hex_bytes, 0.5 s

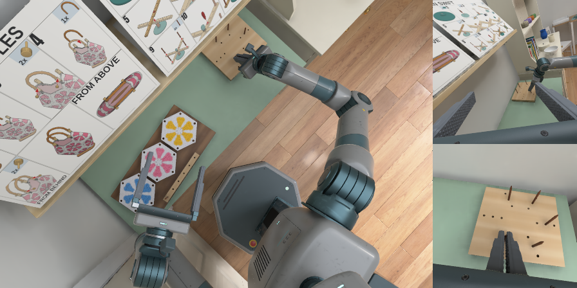R 80 1133 412, -41 81 41, 70 0 71, 5. L -110 723 -17, 18 29 94, 92 27 -27, 128. Camera 1201, -1 100 5, 100 1 0

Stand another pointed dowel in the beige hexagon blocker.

7B580586B800800800FEF800801801800800800000
